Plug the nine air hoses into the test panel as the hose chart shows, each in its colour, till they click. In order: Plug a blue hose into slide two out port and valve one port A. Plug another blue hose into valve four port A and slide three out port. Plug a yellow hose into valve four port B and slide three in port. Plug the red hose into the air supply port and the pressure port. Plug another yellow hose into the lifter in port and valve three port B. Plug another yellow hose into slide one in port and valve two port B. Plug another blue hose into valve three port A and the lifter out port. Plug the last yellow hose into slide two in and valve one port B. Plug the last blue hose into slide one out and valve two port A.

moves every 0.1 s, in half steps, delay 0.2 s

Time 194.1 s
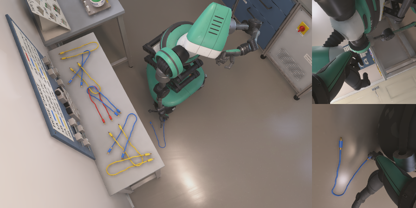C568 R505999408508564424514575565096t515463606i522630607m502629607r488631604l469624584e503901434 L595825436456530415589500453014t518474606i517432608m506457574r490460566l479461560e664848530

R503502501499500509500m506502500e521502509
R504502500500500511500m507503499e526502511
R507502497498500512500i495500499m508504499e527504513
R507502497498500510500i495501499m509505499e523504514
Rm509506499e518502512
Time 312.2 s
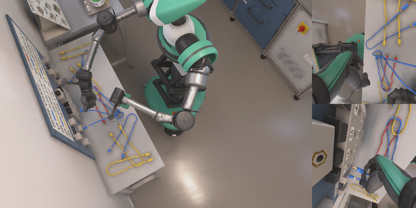C568 R400812359505541409485591540000t519537605i519552607m507545563r490543556l478542551e430764472 L445807377441569542424435499014t517473606i518433607m506456574r490459566l479461560e532777336

L493504603560472484500
L453504595560472484500
L424504590559472486500
L412504586559472486500
L411504582557472487500
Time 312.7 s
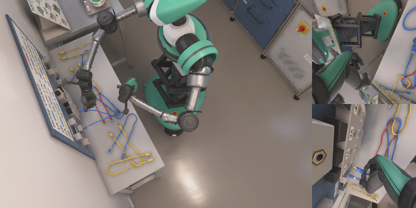C568 R400812359504541409484591540000t519537605i519552607m507545563r490543556l478542551e430764472 L446807403437552557423457453014t517473606i518433607m506456574r490459566l479461560e530788341

L412504580556472488500
L422502569547474489500
L439502556537480491500
L461502536524486495500
L481502517513492499500
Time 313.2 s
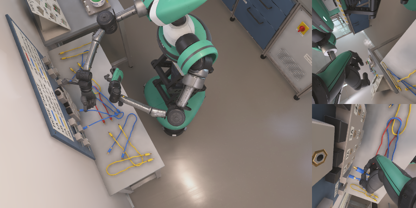C568 R400812359504541409485591540000t519537605i519552607m507545563r490543556l478542551e430764472 L425807422428533561434493426014t517473606i518433607m506456574r490459566l479461560e519799353

hold
hold
L500500500500500500500
hold
hold
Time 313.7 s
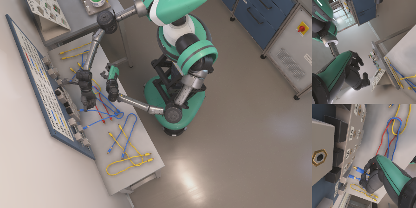C568 R400812359505541409484591540000t519537605i519552607m507545563r490543556l478542551e430764472 L421807425426530560437500422014t517473606i518433607m506456574r490459566l479461560e518801355

hold
hold
R501500502
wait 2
R500498500
R499498498
R491500493503498497500
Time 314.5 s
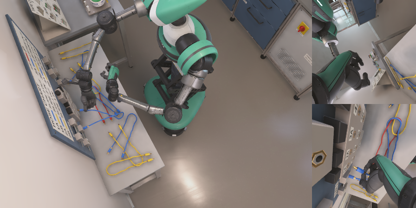C568 R400812359504541409485591540000t519537605i519552607m507545563r490543556l478542551e430764472 L421807425426530560437500422014t517473606i518433607m506456574r490459566l479461560e518801356

R484502487
R483502485503498497500
R487502490
R489500494
R490498498
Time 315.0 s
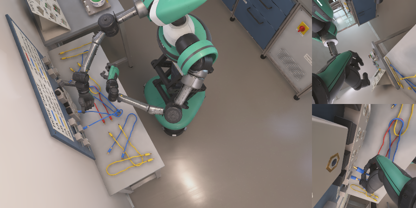C568 R397812357507542410486590541000t519537605i519552607m507545563r490543556l478542551e433764467 L421807425426530560437500422014t517473606i518433607m506456574r490459566l479461560e518801356

R492496501
R490494508
R487492512
R486490514
R484490513
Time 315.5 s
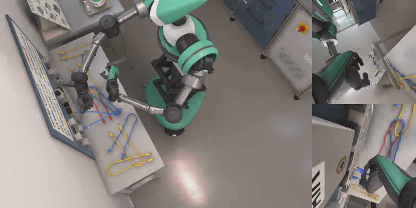C568 R396812357507542410486590541000t518537605i519553607m507545563r490543556l478542551e433764466 L421807425426529560437500422014t517473606i518433607m506456574r490459566l479461560e518801356

R482492514
R486494508
R487496501
R485498495
R478498494
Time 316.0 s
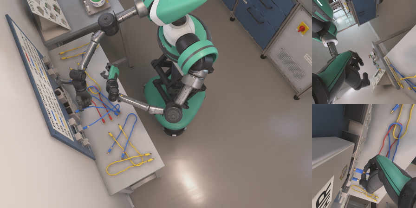C568 R394810359507542410486590541000t519538605i519553608m507545563r490543556l478542551e432763468 L421807425426530560437500422014t517473606i518433607m506456574r490459566l479461560e518801356

R471496493
R466496492
R469494493
hold
Rt505517490
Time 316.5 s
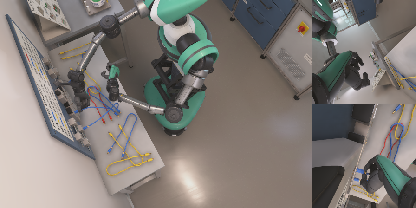C568 R392810358507542410486590541000t516540603i519553607m507545563r490543556l478542551e434763463 L422807425426529560437500422014t517473606i518433607m506456574r490459566l479461560e518801356

hold
R475494502
hold
Rt504516491i505480484
Rt504518489i505480484
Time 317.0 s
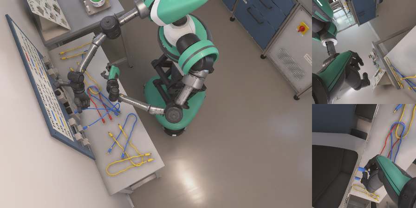C568 R392810356507542410486590541000t516543603i520548607m507545562r490543556l478542551e435763462 L422807425426529560437500422014t517473606i518433607m506456574r490459566l479461560e518801355

Rt505517489
Rt507515491
Rt508515490
hold
R485492515
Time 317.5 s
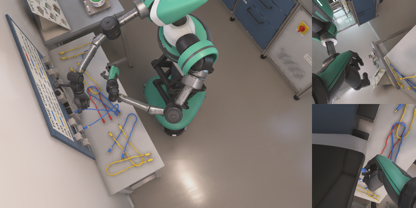C568 R392810356507542410486590541000t512549602i520544606m507545561r490543556l478542551e435763462 L422807425426529560437500422014t517473606i518433607m506456574r490459566l479461560e518801356

R492492518t509514490i504484484
R498494520
R502492521
R501492519
R501492517
hold
